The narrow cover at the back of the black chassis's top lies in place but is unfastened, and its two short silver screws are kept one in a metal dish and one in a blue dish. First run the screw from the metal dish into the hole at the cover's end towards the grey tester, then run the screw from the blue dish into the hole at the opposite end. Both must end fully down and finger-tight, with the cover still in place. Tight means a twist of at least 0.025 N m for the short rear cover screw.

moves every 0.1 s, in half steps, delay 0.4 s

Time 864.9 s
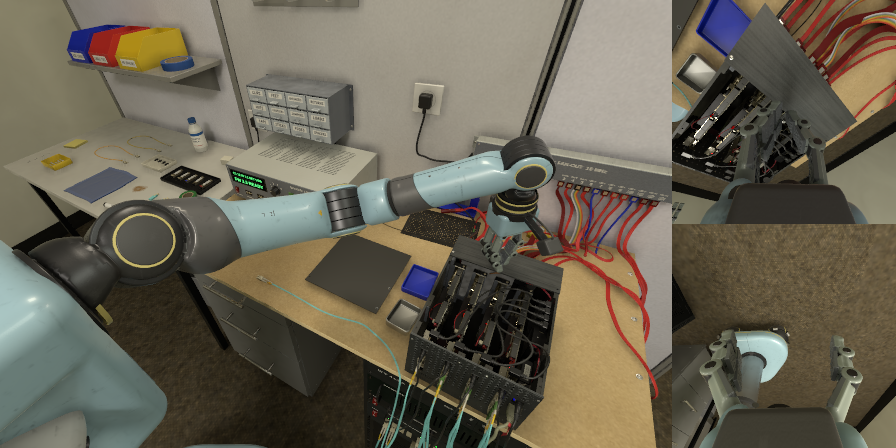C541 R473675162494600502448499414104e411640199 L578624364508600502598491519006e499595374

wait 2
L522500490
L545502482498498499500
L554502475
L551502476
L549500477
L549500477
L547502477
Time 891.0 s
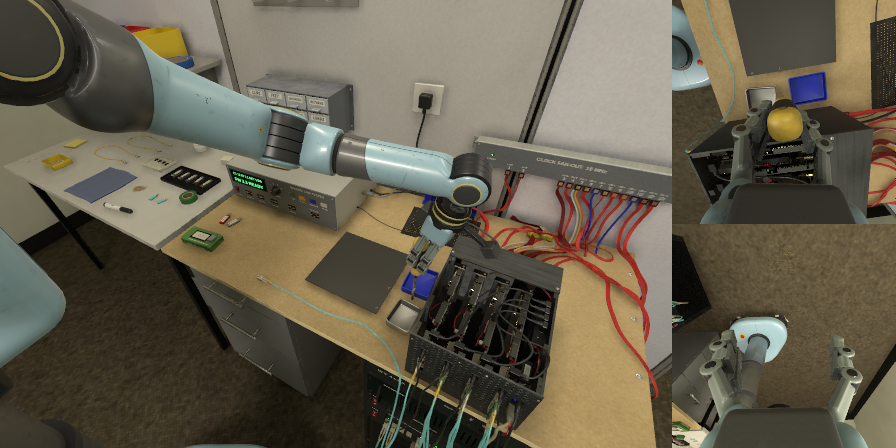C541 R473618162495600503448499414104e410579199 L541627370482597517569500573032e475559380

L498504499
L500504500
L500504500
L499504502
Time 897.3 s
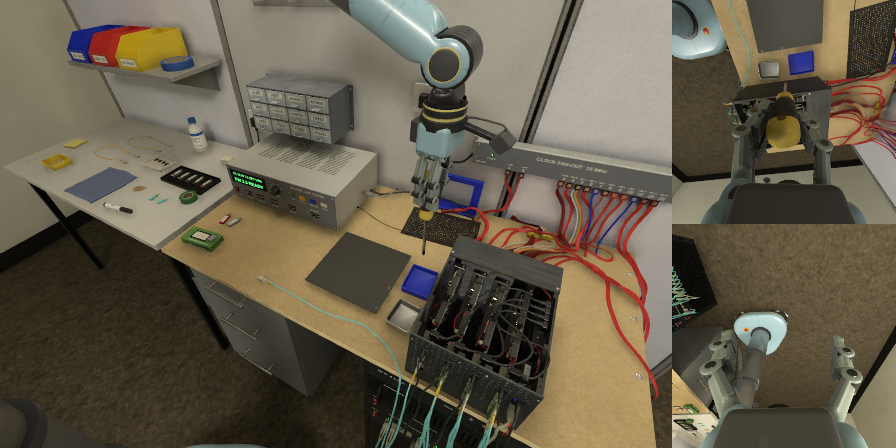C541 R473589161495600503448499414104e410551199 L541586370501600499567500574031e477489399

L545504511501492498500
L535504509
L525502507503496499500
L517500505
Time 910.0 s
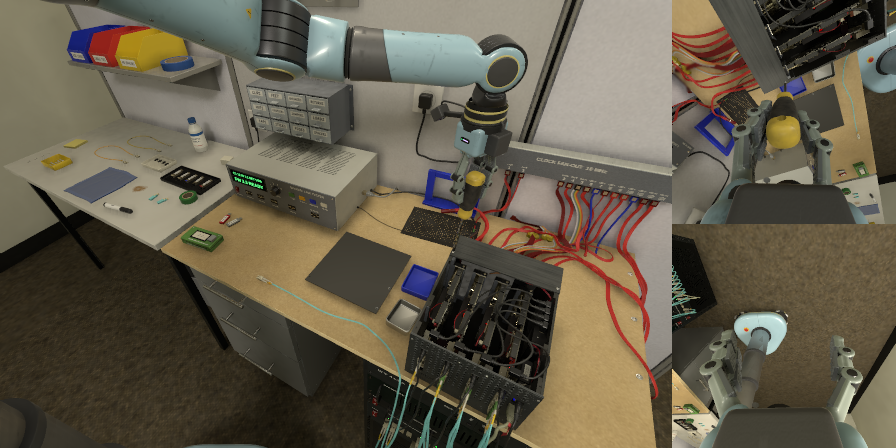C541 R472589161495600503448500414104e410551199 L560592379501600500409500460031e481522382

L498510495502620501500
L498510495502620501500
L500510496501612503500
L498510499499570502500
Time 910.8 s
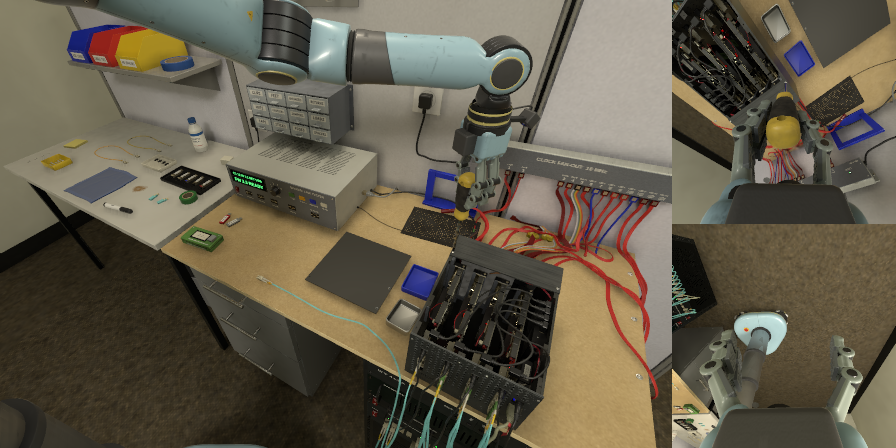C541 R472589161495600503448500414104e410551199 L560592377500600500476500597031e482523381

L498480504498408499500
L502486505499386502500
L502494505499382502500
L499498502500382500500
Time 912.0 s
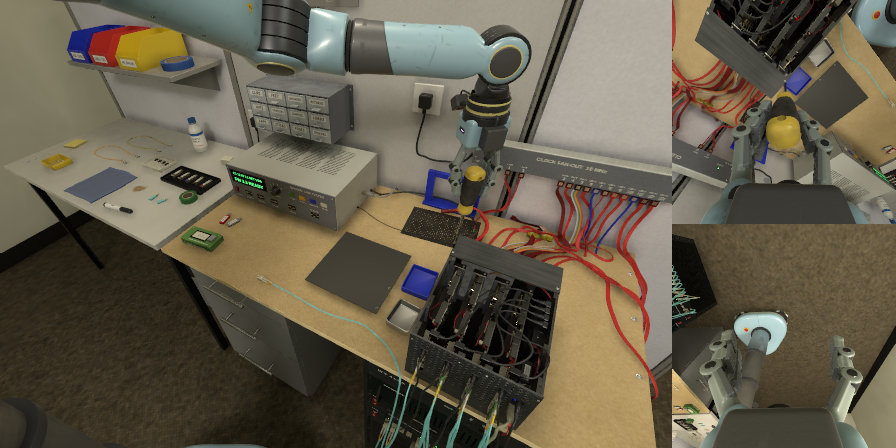C541 R473589162495600503448499414104e410551199 L559589379500600500402500478031e481520384

L497498497499382502500
L495498496498382499500
L498498495500382500500
L496498494500382500500
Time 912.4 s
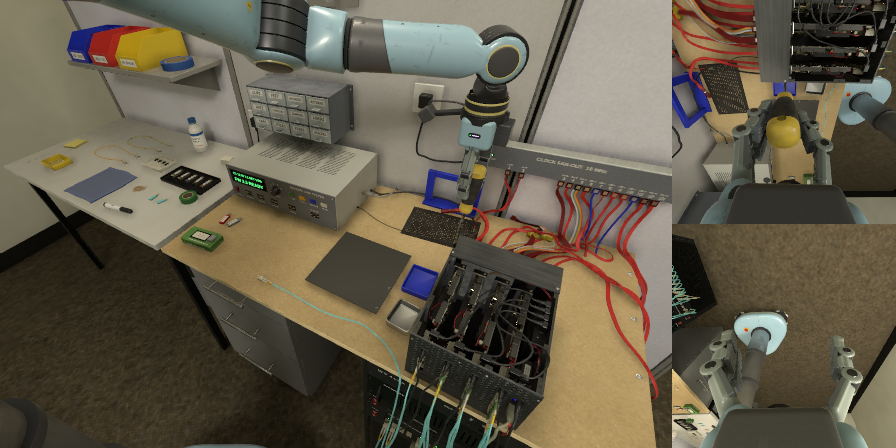C541 R473589161495600503448499414104e410551199 L559589379500600500454500411031e480520385

L496500494498382499500
L499500497498382499500
L503498499497382501500
L502498494500382500500
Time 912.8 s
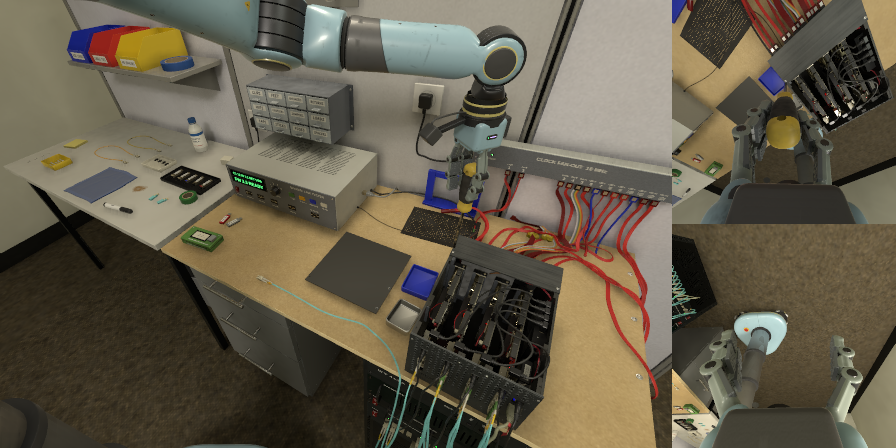C541 R473589162495600503448499414104e410551199 L558589378500600500539500408031e480519385

L504498495500382500500
L504498495500382500500
L503498499498382499500
L504500500500382500500
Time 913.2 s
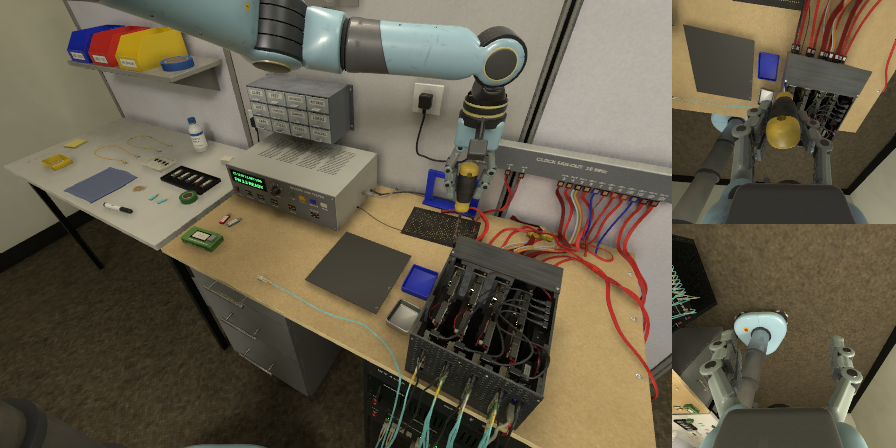C541 R473589162495600502448499414104e410551199 L558589377500600499596500471031e480520385

L504500500500390500500
L503498499500430500500
L499498502500474500500
L499498502
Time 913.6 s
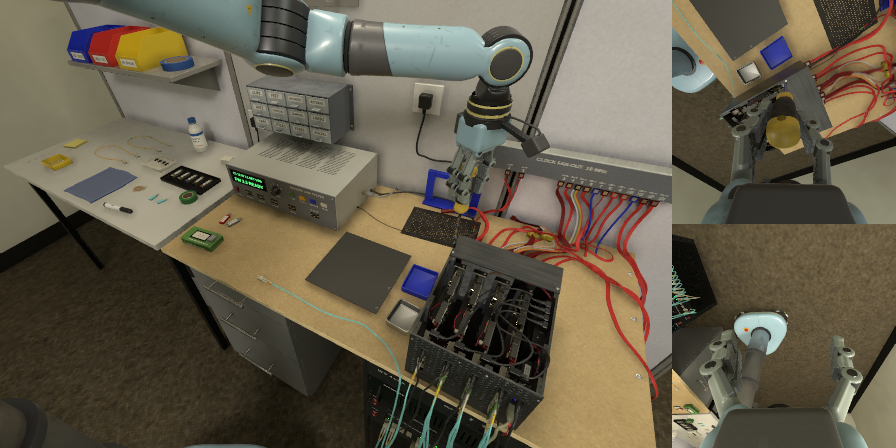C541 R473589161495600503448499414104e410551199 L559589376500600500584500555031e480521384

hold
L498500499500500500500
L498504499
L497510501
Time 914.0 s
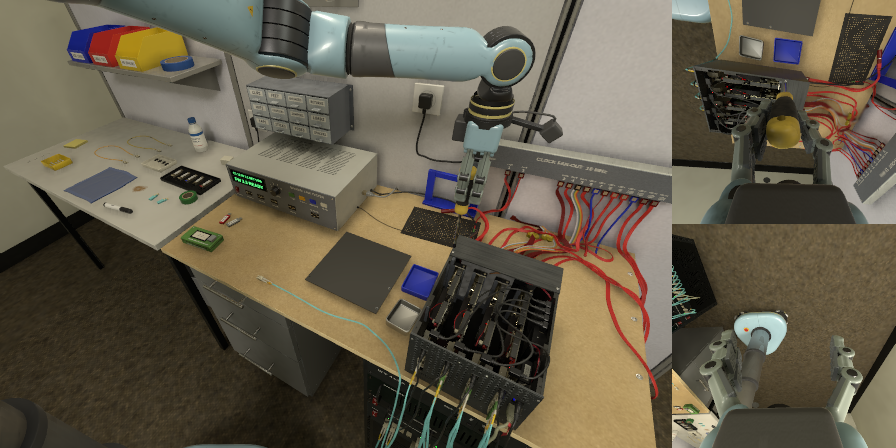C541 R473589161495600503448499414104e410551199 L560589376500600500544500590031e481521383

L499512502
L500512500
L500510500
L496510498501506498500
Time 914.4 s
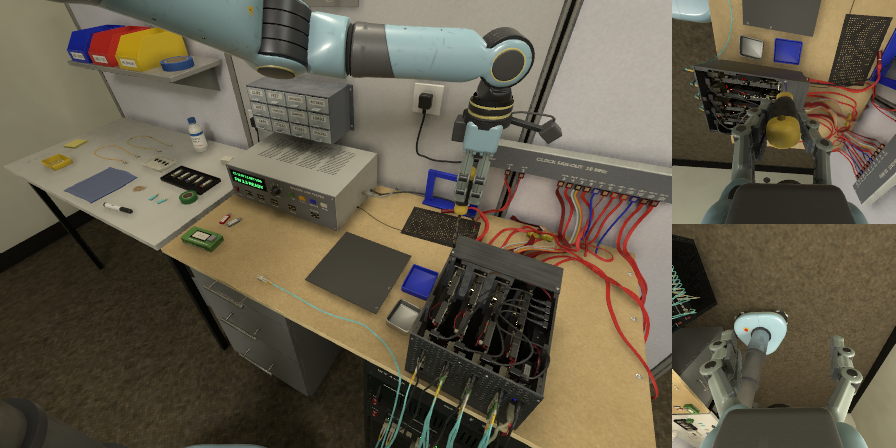C541 R473589162495600503448499414104e410551199 L560589377500600500544500590031e481521383

L496510500501548498500
L496510500500592500500
L496510500502614501500
L496510500502620501500
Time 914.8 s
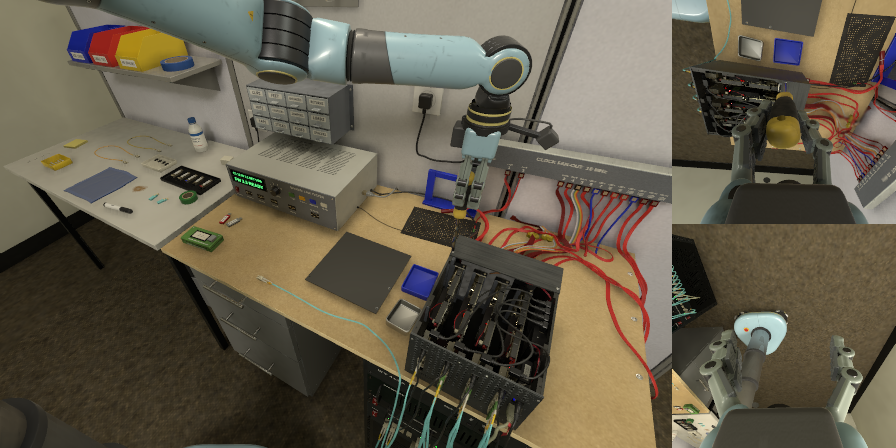C541 R473589161495600503448499414104e410551199 L560592377500600500544500590031e481523381

L494510504500620500500
L497510503499620502500
L498510506499620502500
L496510505500618500500
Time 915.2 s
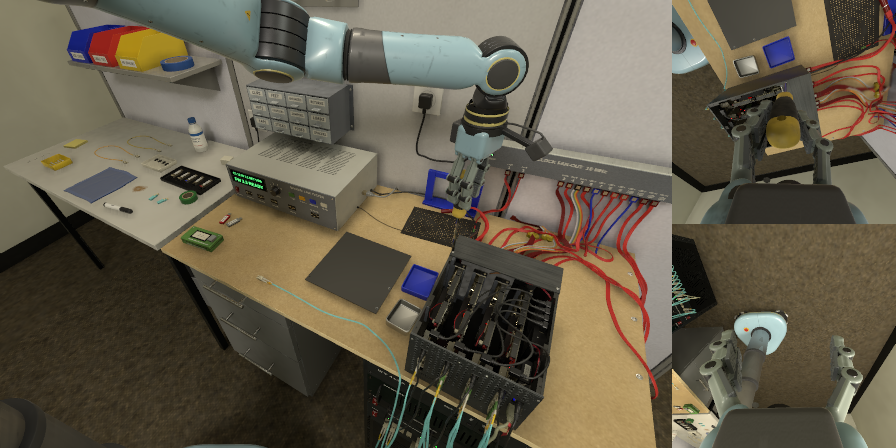C541 R472589161495600503448500414104e410551199 L559592377500600500585500553031e480523382

L496510505500618500500
L497510503502620501500
L501510503501620503500
L501510503501620503500
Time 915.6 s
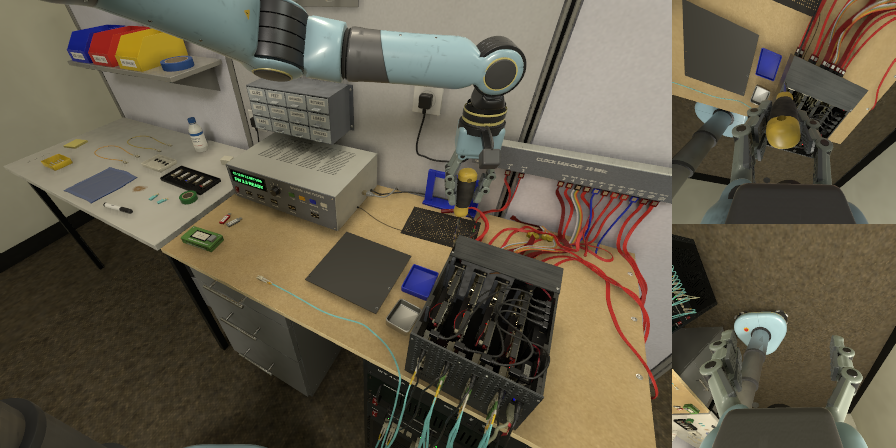C541 R472589161495600503448500414104e410551199 L558592377500600500595500468031e480522383

L502510505499620502500
L502510505499620502500
L500510500502620501500
L500510500502620501500
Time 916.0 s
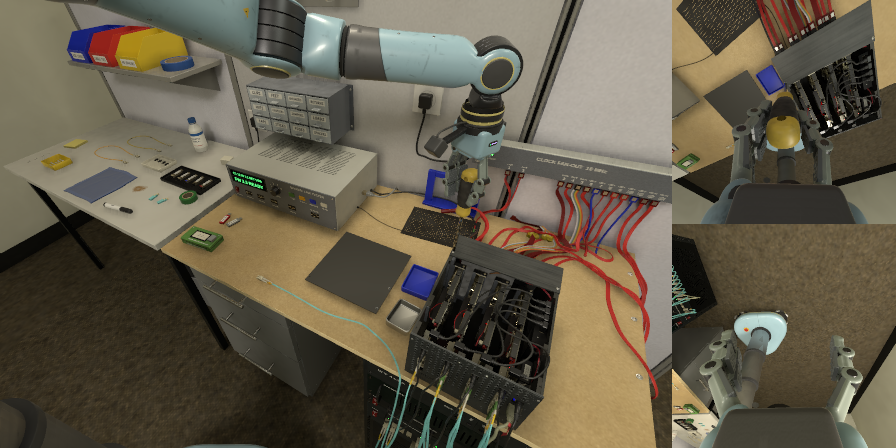C541 R472589161495600503448500414104e410551199 L558592378501600501537500407031e480522384

L502510501501618503500
L503510499501618503500
L501510498502620501500
L500510500500620500500
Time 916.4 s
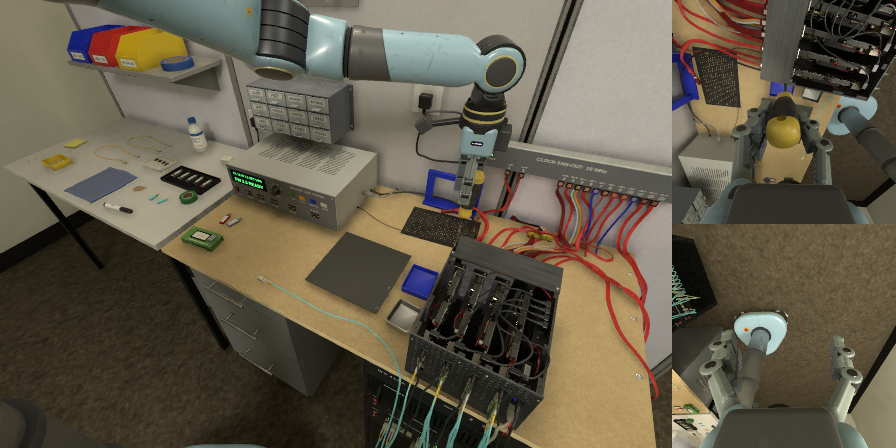C541 R472589161495600503448499414104e410551199 L559592379501600500452501412031e480522383

L499510497502620501500
L499510497502620501500
L499510497502620501500
L501510498501618503500
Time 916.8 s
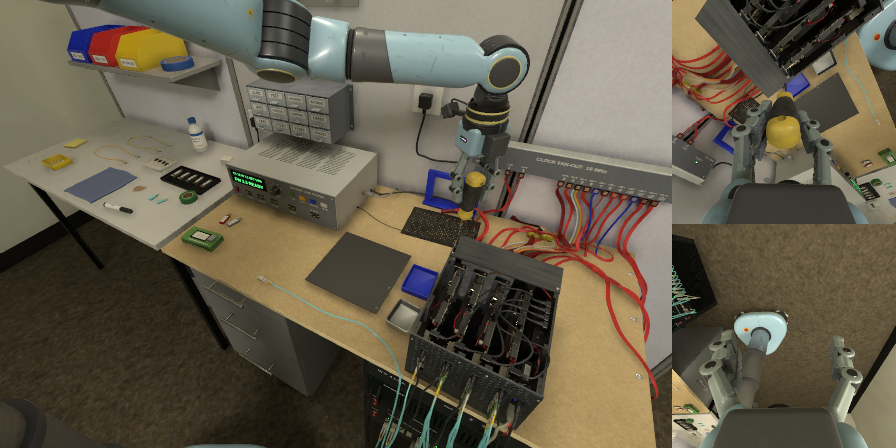C541 R472589161495600503448499414104e410551199 L560592379500600500405500470031e481522382

L497510497502620501500
L497510497502612501500
L497510497502570501500
L497510501500526500500
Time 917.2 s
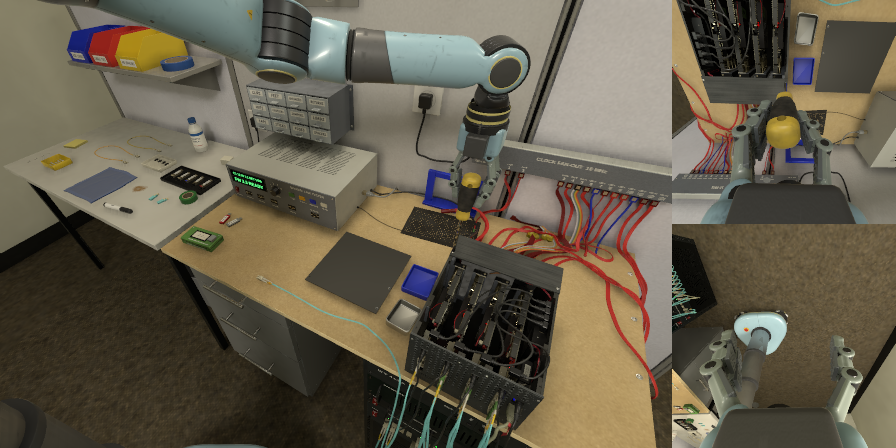C541 R472589161495600503448500414104e410551199 L560592378501600500416501554031e481523381

L499510502500506500500
L499510502
hold
L497508501
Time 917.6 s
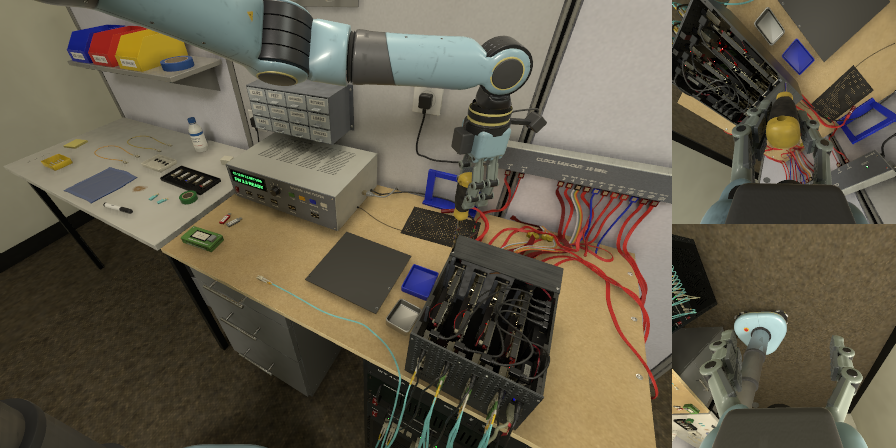C541 R472589161495600503448500414104e410551199 L560592377500600500484500599031e482523381

L499500502
L499492502500492500500
L499484502500452500500
L499480502500408500500
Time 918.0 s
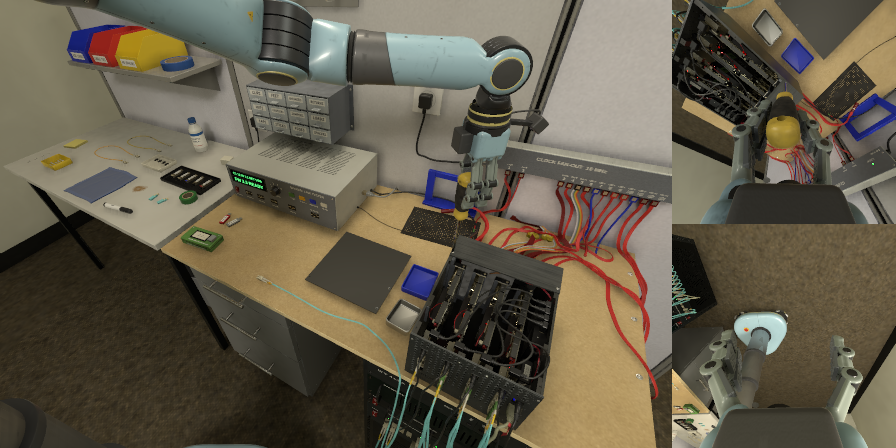C541 R472589161495600503448500414104e410551199 L560592377500600500487500599031e482523381

L498486504500386500500
L501494509497382501500
L501498509497382501500
L498498504500382500500
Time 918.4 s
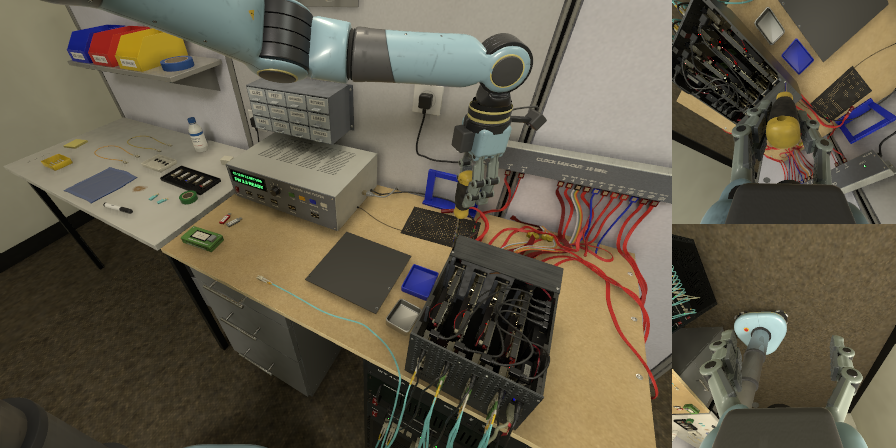C541 R473589162495600502448499414104e410551199 L560591377500600500472500596031e481522382

L495498502500382500500
L493498501500382500500
L494498499500382500500
L496500500500382500500
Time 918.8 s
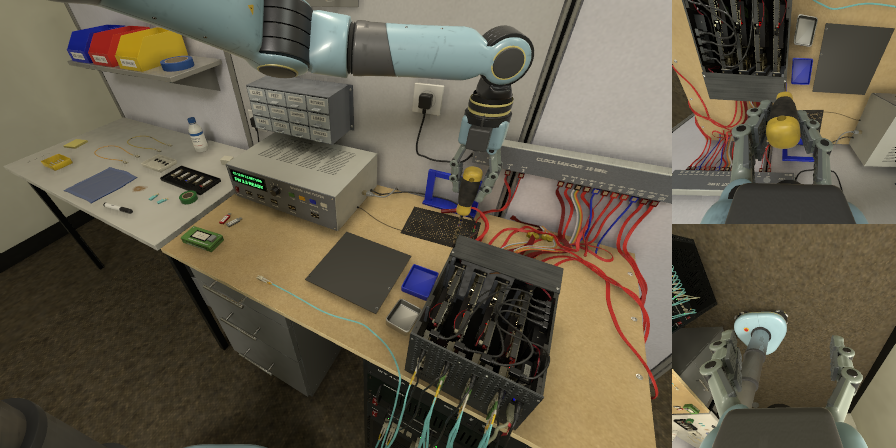C541 R473589162495600503448499414104e410551199 L560589378500600499409500542031e482521383

L497500503497382501500
L495498502497382501500
L494498498500382500500
L495498496500382500500
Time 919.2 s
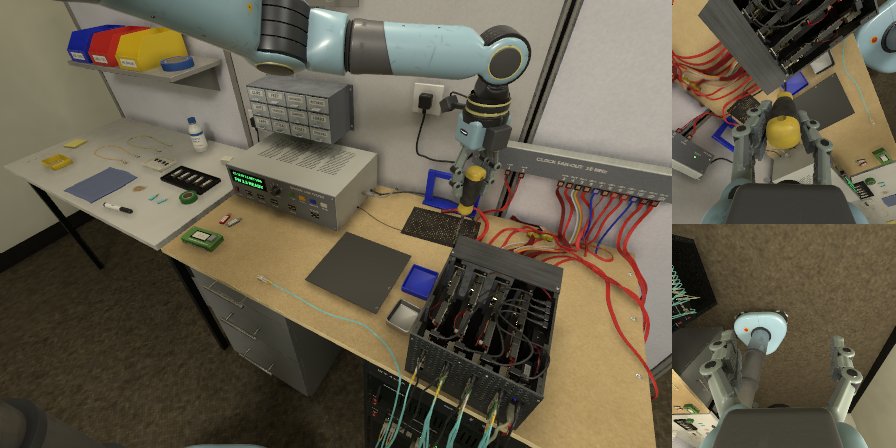C541 R473589162495600503448499414104e410551199 L559589379500600500410500457031e481520384

L493498495498382499500
L495498496498382499500
L498498495500382500500
L501500494499382502500
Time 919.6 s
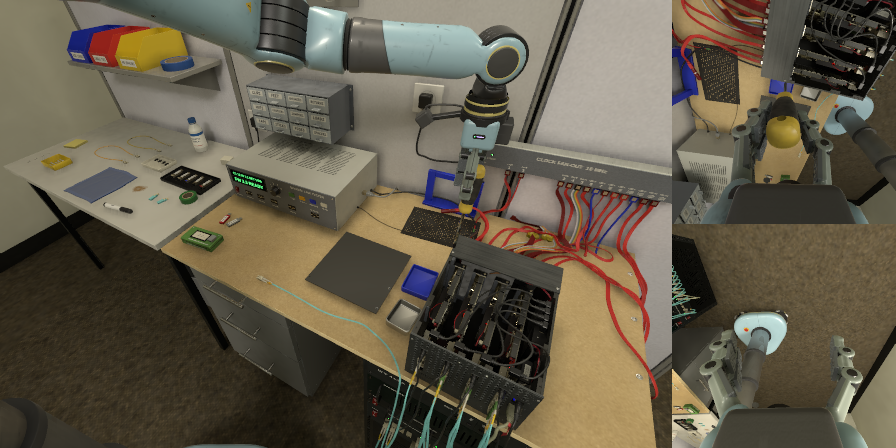C541 R473589162495600503448499414104e410551199 L558589379500600500475500403031e480520385

L498500495498382499500
L501498498498382499500
L503498497500382500500
L502498494500382500500
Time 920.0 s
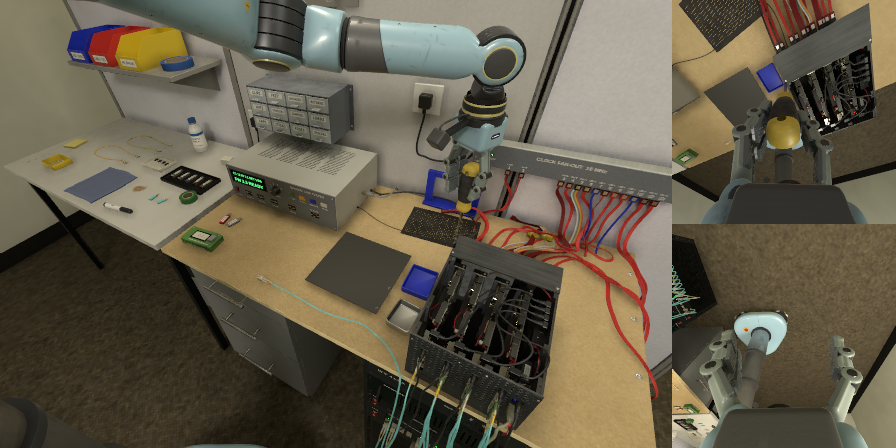C541 R473589162495600502448499414104e410551199 L558589378500600500558500419031e480520385

L504498495500382500500
L502498501498382499500
L504500502498380499500
L504500500500390500500
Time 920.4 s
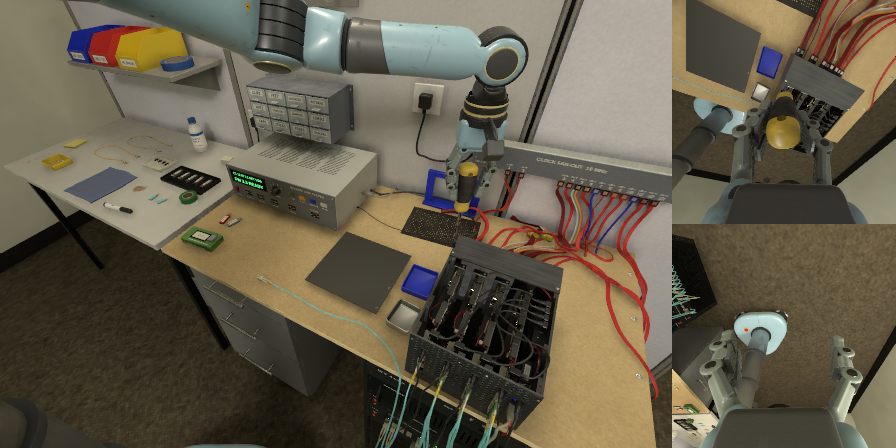C541 R473589162495600502448499414104e410551199 L558589377500600500600500493031e480520384

L503498499500430500500
hold
L499498502500496500500
hold
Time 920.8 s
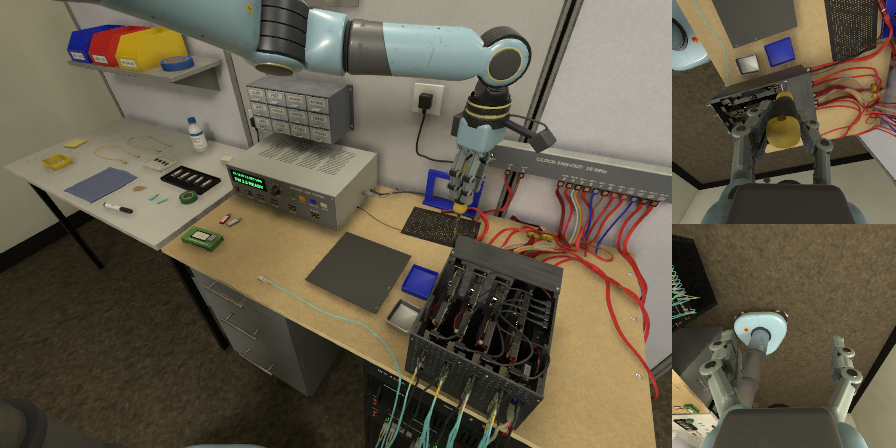C541 R473589162495600503448499414104e410551199 L559589377500600500569500572031e480521384

hold
L498504499
L499510497
L499514497
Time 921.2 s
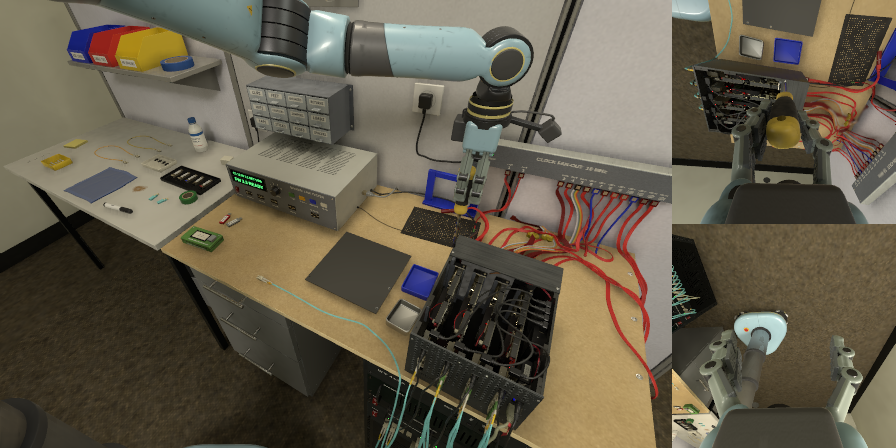C541 R473589162495600503448499414104e410551199 L559589377500600500544500590031e481521383

L500512500
L500512500
L500510500500508500500
L494510498501548498500
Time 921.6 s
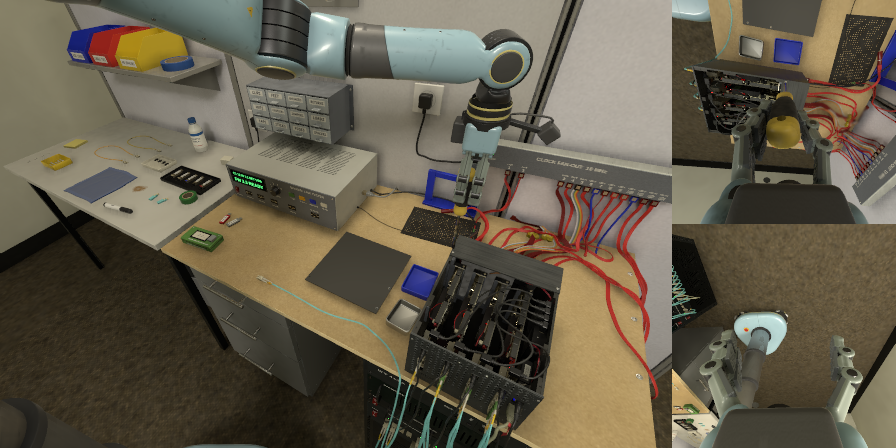C541 R473589162495600503448499414104e410551199 L559590377500600500544500590031e481522383

L496510500500592500500
L493510501500614500500
L493510501500618500500
L494510499502620501500
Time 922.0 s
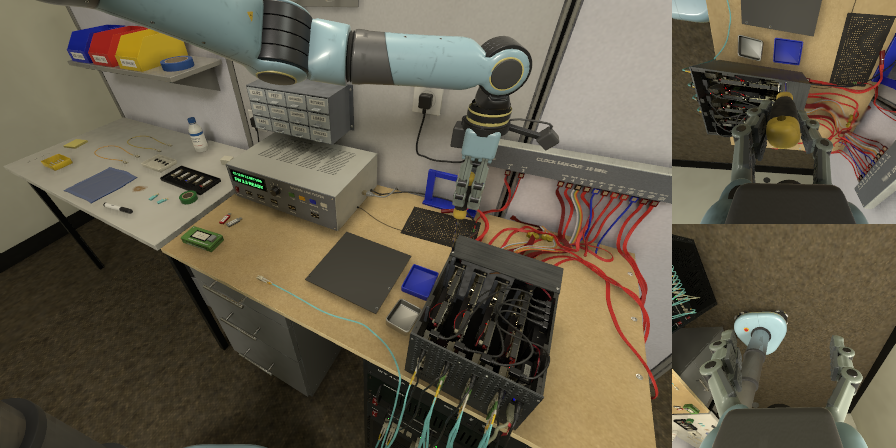C541 R473589161495600503448499414104e410551199 L560592376500600500544500590031e481523381

L496510500502620501500
L496510505499620502500
L496510505499620502500
L498510506499620502500
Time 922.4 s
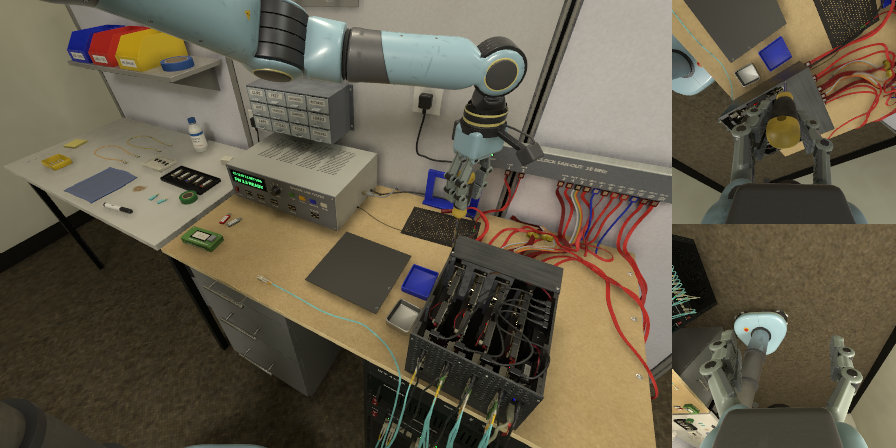C541 R472589161495600503448500414104e410551199 L558592377501600500594499534031e480522383

L499510506499620502500
L499510506499620502500
L498510504500620500500
L498510504500618500500
